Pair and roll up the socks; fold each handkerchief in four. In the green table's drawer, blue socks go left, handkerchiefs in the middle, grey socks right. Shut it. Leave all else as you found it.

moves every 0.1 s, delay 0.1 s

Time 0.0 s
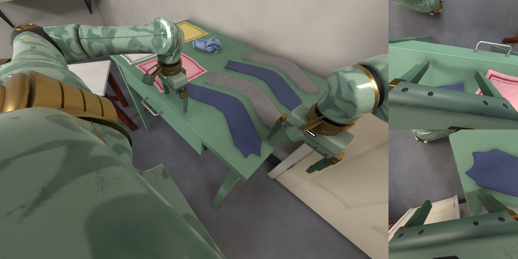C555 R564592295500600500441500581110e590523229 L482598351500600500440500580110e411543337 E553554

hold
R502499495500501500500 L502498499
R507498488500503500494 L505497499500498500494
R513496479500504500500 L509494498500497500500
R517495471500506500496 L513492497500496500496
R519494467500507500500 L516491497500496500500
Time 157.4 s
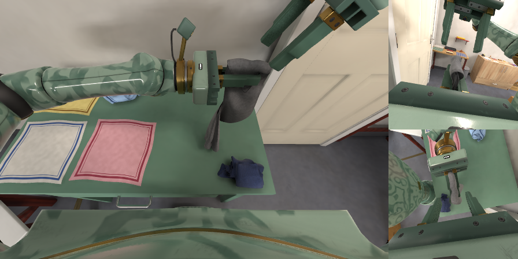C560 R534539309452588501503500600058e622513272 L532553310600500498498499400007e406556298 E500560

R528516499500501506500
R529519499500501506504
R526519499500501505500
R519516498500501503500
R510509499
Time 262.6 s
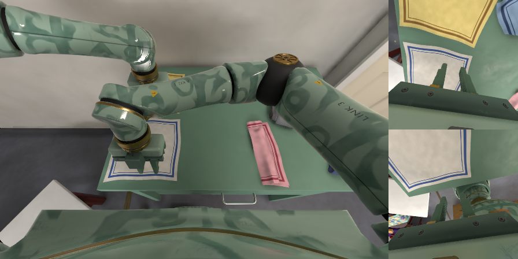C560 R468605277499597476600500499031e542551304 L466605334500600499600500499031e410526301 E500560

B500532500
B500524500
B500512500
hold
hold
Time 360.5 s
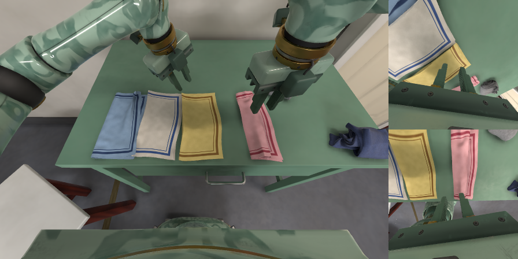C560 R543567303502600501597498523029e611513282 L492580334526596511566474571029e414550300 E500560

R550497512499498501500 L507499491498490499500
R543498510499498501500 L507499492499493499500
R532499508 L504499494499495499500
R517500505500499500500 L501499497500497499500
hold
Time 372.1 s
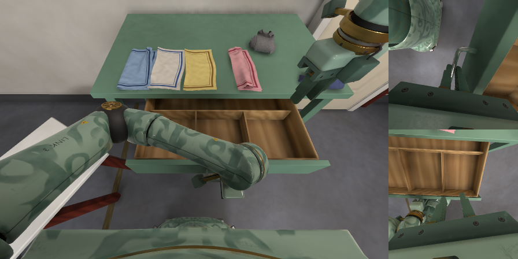C560 R563566308500600500597500526032e623516269 L522624274500600507500493600015e454572294 E500560

hold
hold
L500500500501500500496
hold
L499499500500500500500
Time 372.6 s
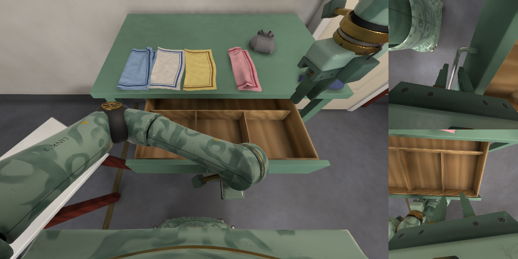C560 R563566308500600500597500526032e623516269 L522624274500600507501493600020e454572294 E500560

L499494500499500500505e499500500
L500488499
L500479498499500500500
L500470499499500500500
L500465499499500500500
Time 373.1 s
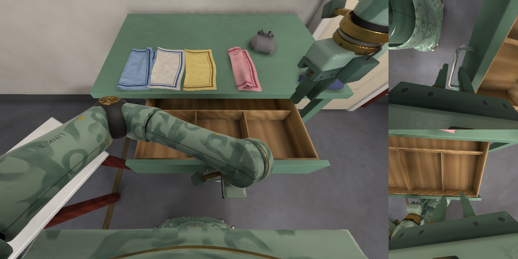C560 R563566308500600500597500526032e623516269 L522616273500600506501494600025e455566297 E500560

L500465498498500500500
R500500500501498500500 L499470499e502479507
R499500500501495501500 L498476501499500499503
R496500501502492501500 L493480505
R492500501502488502500 L486483509499500498500
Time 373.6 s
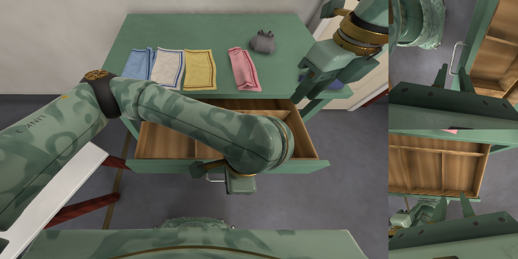C560 R562566309499600502595500532032e623516269 L521601274501600504501496600028e454555301 E500560

R489500502502487502500 L478485515499500497500
R486501503503487502500 L472486520499500498500
R483501504503487502500 L468486525499500498500e457499502
R480501505503486502500 L464487528500500498500e452502499
R478502506503486502500 L460489530500501498500
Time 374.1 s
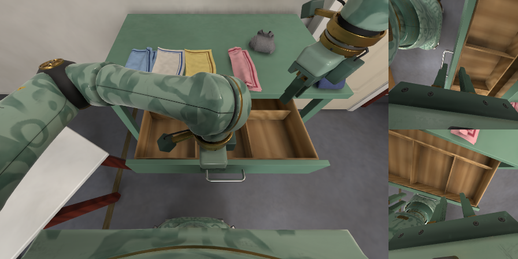C560 R554567311495600506583501555032e620516273 L506593285507600502501498600028e433553303 E500560

R476502506503487502500 L458490532500501498503
R475502507503487503500 L458490533499500498500
R474502507503486503500 L459491533499500498500e455503485
R474503507503486502500 L461492532500500498500e461505484
R474503507503487502500 L464493531500500498500
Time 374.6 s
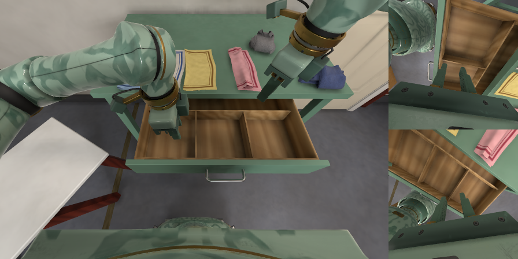C560 R542568315490599509568501573032e615516279 L486588301512599500502499600031e412553298 E500560

R474502508503488503500 L470493528
R474502508502488503500 L473493527500500499500
R473503509501489503500 L476494525500500499500
R471503511501490503500 L477495524500500499500
R470504513501490503500 L478494524501499499500
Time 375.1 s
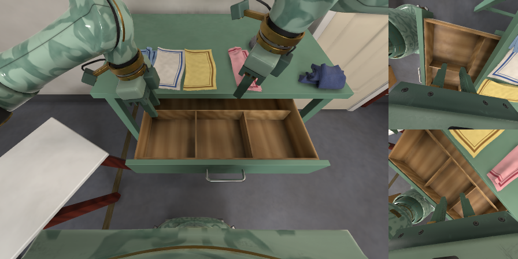C560 R526570320483598509549501587032e603517290 L470584317515599499502501600031e398553291 E500560

R469504514501490503500 L479494524501499499500e493502495
R468504516502490503500 L480495524
R466504518502490503500 L480495524500500499500
R464505519501490503500 L481494524
R462505520501490503500 L481495524501499499500
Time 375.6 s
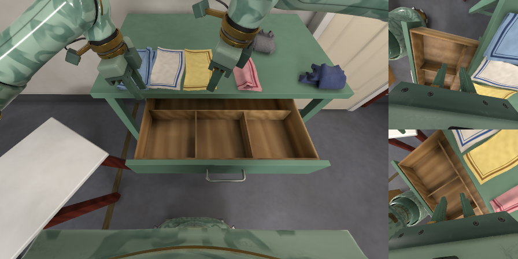C560 R508573329476597506531502595032e588520298 L459581330517598499502501600031e395553289 E500560

R461506522501491503500 L483496524
R460506523502491503500 L483496523501500499500
R459506524502490503500 L484496523
R458506525502490503500 L485497523500500499500
R456506526502490503500 L486498524500499499500
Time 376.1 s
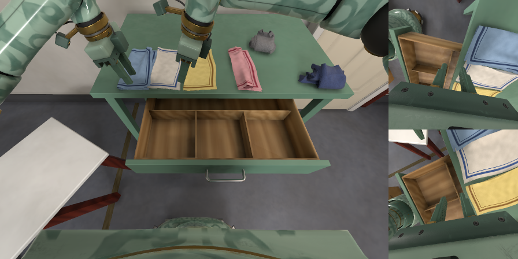C560 R486576342471596503513501599032e565524304 L450579343520598499501500600031e396551290 E500560

R457506527502491503500 L488498523e511502506
R464505522501493502500 L491498518e510502505
R475504515501495502500 L494499512501500500500
R487501508502497501500 L497499506
R496500504 L500500502
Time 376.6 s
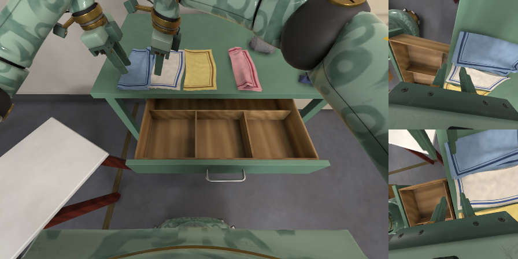C560 R470579351468595500501501600032e541529302 L445579352521598500501500600031e400552293 E500560

hold
hold
L500499499
hold
B503502500
B505503500
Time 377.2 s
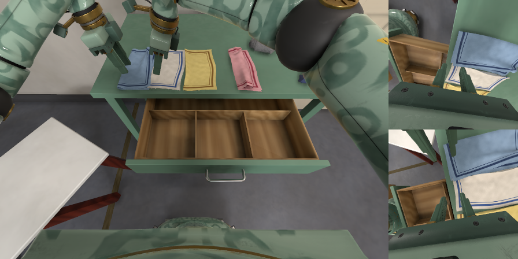C560 R469579352468595501501500600032e541529303 L445579352520598500501500600031e400552293 E500560

B507504500
R500499499 B509505500
B511505500
B513506500
B514508500
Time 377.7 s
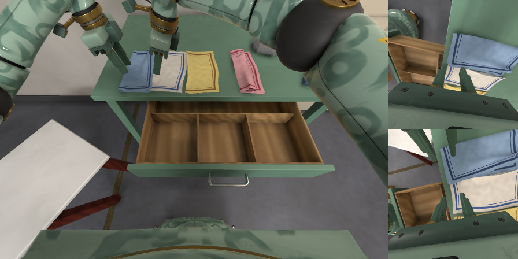C560 R469579352468595501501500600032e541529303 L445579352520598500501500600031e400552294 E500560

B516508500
B516508500
B517509500
B518509500
B518509500
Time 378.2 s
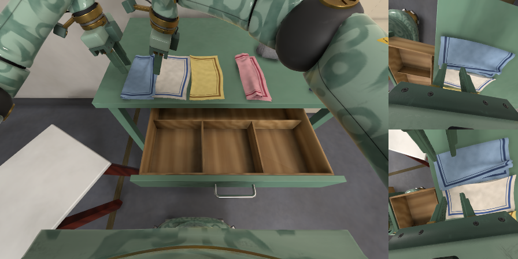C560 R469579352468595501501500600032e540529304 L445579352520598500501500600031e400552294 E500560

B518510500
B518510500
B517509500
B516508500
R501499499 B514507500
